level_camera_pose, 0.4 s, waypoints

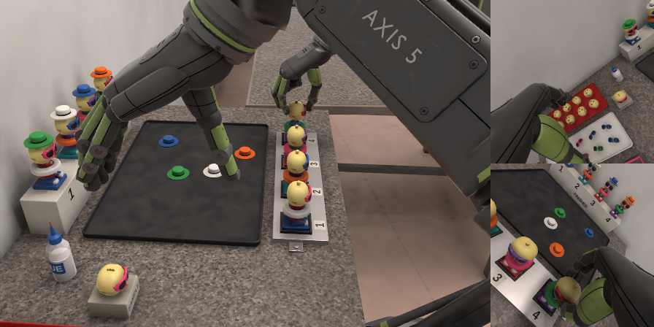R 114 434 917, 1 100 0, -99 1 -14, 35, tips 15 22 124, 24 72 125, 6 71 125, -10 43 56, -22 42 51. L -73 228 352, 0 100 0, 100 0 -8, 96, tips 15 12 123, 21 -106 124, 4 -106 125, -13 -107 122, -28 -104 102. Base. Camera 530, 0 54 84, 100 0 0
R529609479501600500401501486035t500500500i500500500m500500500r500500500l500500500 L482557338500600500600500492096t500500500i500500500m500500500r500500500l500500500 B500500500

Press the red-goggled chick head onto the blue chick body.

R529610479501600500401501485020t503530490i499485496m500485495r500499500l501500500
